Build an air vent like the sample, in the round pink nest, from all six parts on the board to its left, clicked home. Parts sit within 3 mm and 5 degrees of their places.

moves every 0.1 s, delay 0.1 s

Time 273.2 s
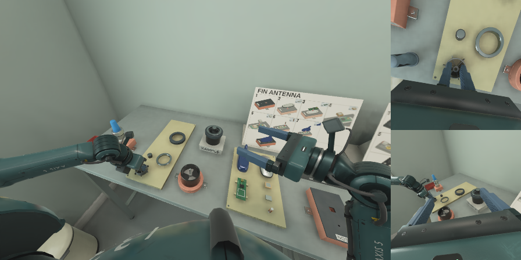C540 R538564318432520570572498570110e588611233 L442622332509594532596500472021e375558274

L500500500500500500500
hold
hold
hold
hold
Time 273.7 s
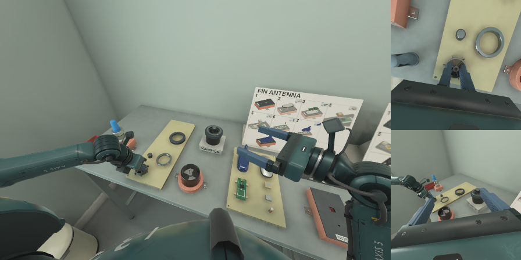C540 R538564318432520570572498570110e588611233 L443622332509594532596500472014e375558274

hold
hold
hold
L500494500
L501487500
L502477500
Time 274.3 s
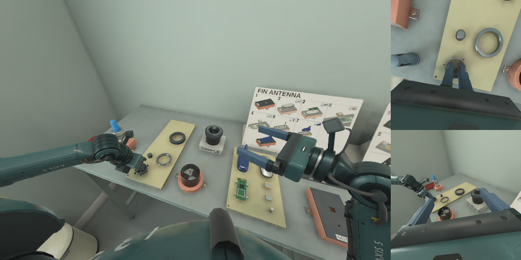C540 R538564318432520570572498570110e588611233 L443620331509594532596500472013e375558274

L505470499
L515471497500501500500
L526477495500502500500
L538483494500502500500
L546486492500502500500e529521537
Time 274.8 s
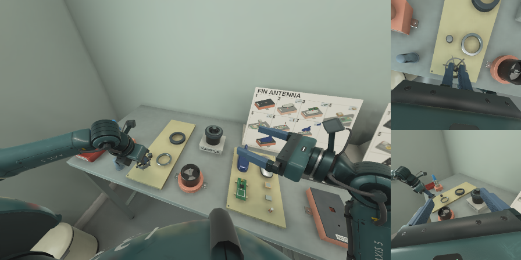C540 R538564318432520570572498570110e588611233 L453606330510594532595500470013e379561282

L549488491499503500500
L548489490499503500500
L547492488500503500500
L545494485500503500500
L538496484
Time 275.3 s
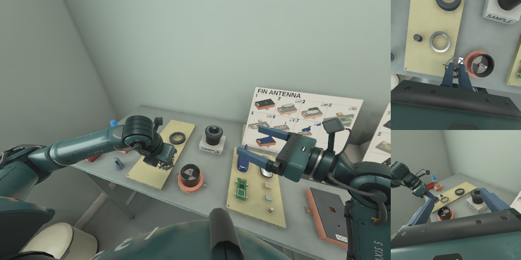C540 R538564318432520570572498570110e587611233 L478601323511594531594500465013e400571301

L529498486500502499500e528503517
L519500490e516495512
L511500494e510494508
L506500497e506498504
L503500499e503499502
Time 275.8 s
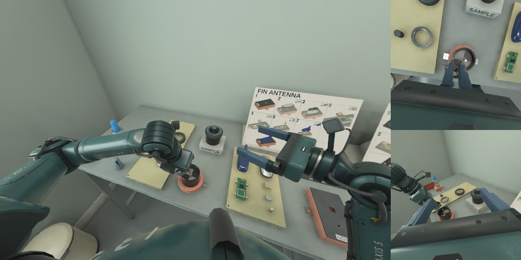C540 R539564318432520570572498570110e587611233 L488601319512594531593500464013e409571307

hold
hold
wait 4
L500500499500500501500
hold
L500500500
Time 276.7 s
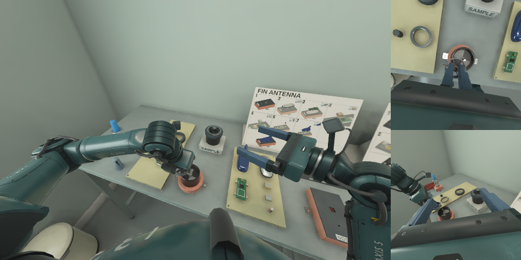C540 R539564318432520570572498570110e588611233 L488601318512594531593500464013e410570307

hold
L501500501
L504501502
L509501503
L512501505500501500500
L514501506
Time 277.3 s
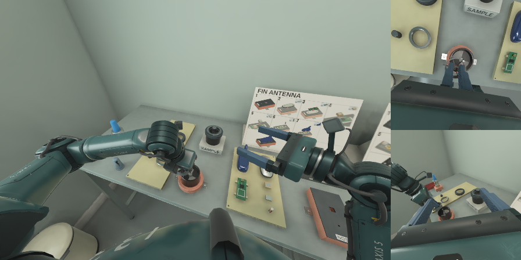C540 R538564318432520570572498570110e588611233 L491601319512594531593500464013e413571309

L512502505
L508503504
L505504503
L503504501
L501505500
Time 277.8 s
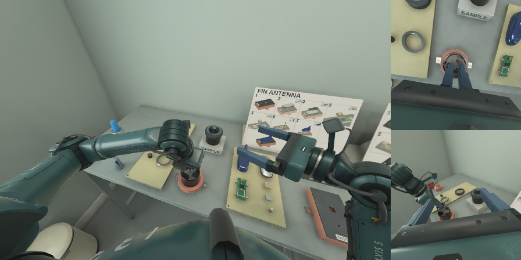C540 R538564318432520570572498570110e587611233 L495602322512594531593500463013e417572310

L500506500
L499506500
L500506500
hold
hold
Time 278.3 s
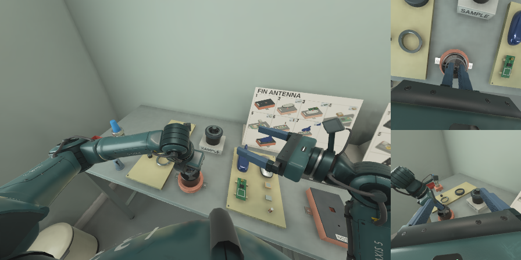C540 R538564318432520570572498570110e588611233 L496605322512594531593500463013e416573309

hold
L500503500
L500506500
L499511500
L499514500
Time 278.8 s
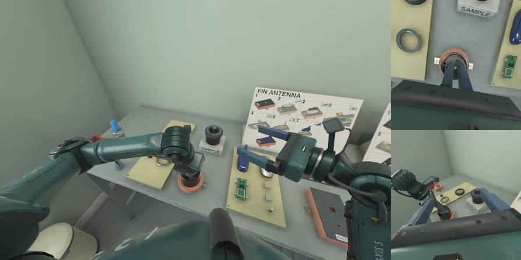C540 R538564318432520570572498570110e588611233 L495609322512594531593500463013e416574309

L500512500
L500508500
L500504500
hold
hold
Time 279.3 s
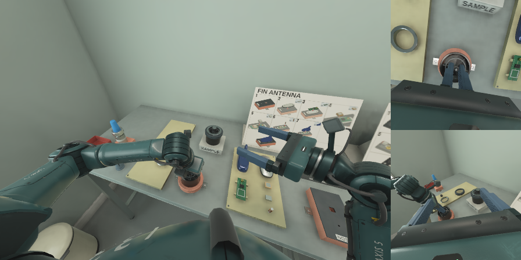C540 R538564318432520570572498570110e588611233 L495612322512594531593500463013e415576307

L500500500500500500510
L500500500500500500506
hold
hold
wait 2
L500493500
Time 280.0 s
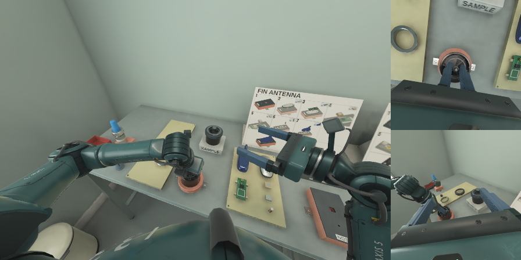C540 R538564318432520570572498570110e588611233 L495612322512594531593500463019e415576307

L500485501500500500540
L499478504500500499540
L496476510501501499540
L491484524502501499540
L486495536502500500540
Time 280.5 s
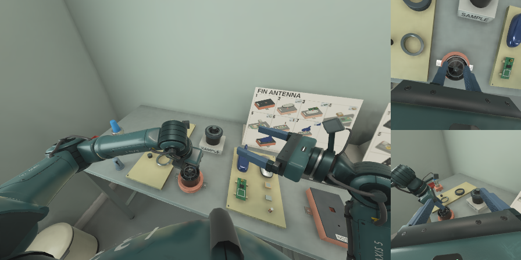C540 R538564318432520570572498570110e587611233 L494602327513594532592500462046e413571309

L483503546502500499540
L481506551503501498540
L479509552504501498540
L480512551504501499533
L480515551504501499500
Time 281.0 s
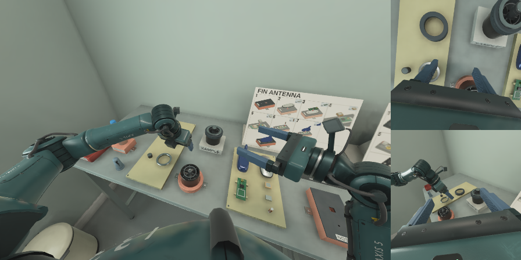C540 R538564318432520570572498570110e588611233 L484606353515592536592500461091e406568306

L481517549503500499500
L482516543503500498500
L485514537503501498500
L490511526
L495507515502500500500
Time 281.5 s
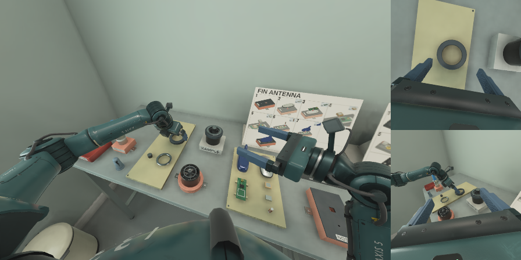C540 R538564318432520570572498570110e588611233 L475614374518590540592499460106e406569306

L498503507
L499502503
L499501502
hold
L500500500
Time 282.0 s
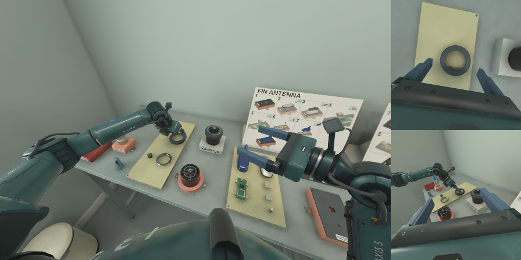C540 R538564318432520570572498570110e588611233 L475614376518589541592500460106e407569306

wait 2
L501505502500500500496
L502510504
L503517507
L504521510
L504519509
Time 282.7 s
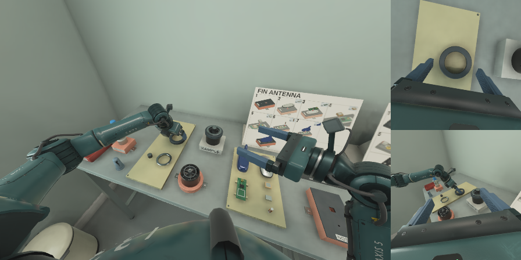C540 R538564318432520570572498570110e588611233 L476621379518590541592500460102e410572307

L502513506
L501506502
hold
L500500500
L500500500500500500472
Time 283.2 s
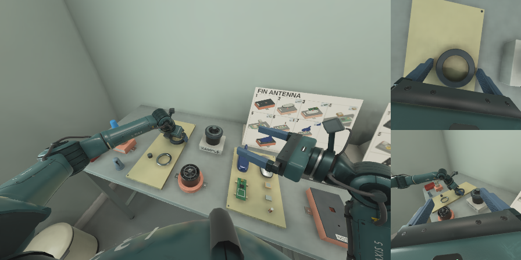C540 R538564318432520570572498570110e588611233 L477625381518589541592500460102e411573307

hold
hold
hold
hold
hold
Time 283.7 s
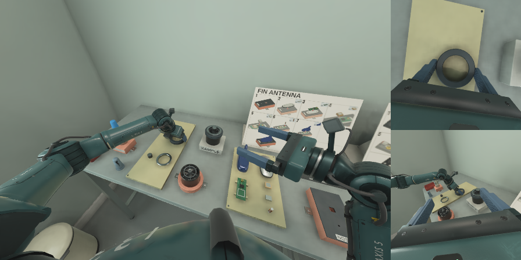C540 R538564318432520570572498570110e588611233 L477625381518589541592500460087e411573307

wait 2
L500494500
L500487500
L501476498
L502469494
L505470484
L509478472e490491498
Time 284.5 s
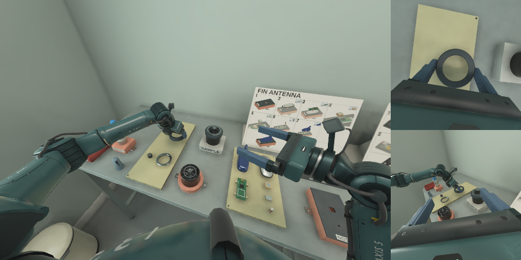C540 R538564318432520570572498570110e588611233 L477614379518589541592500460087e409569308

L513484462
L515488455
L516491451
L516491451
L516493451
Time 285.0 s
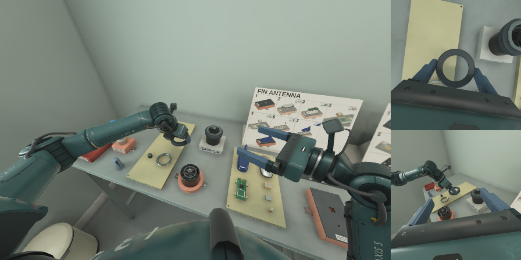C540 R538564318432520570572498570110e587611233 L484606357518589542592500460087e405568306

L517495450
L517498450
L517500452
L514500458
L511500466
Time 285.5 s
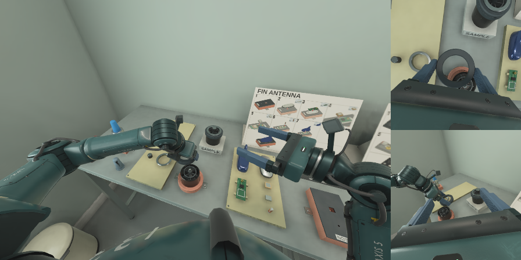C540 R538564318432520570572498570110e587611233 L493604331518589542592500460087e410573306

L508501477
L505501487
L503500493
L501500497
L500500499
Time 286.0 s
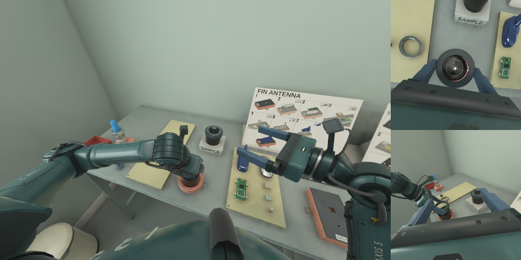C540 R538564318432520570572498570110e587611233 L496604322518589541592500460087e413575307

hold
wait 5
L500504500
L499508500
L499512501
L500513501
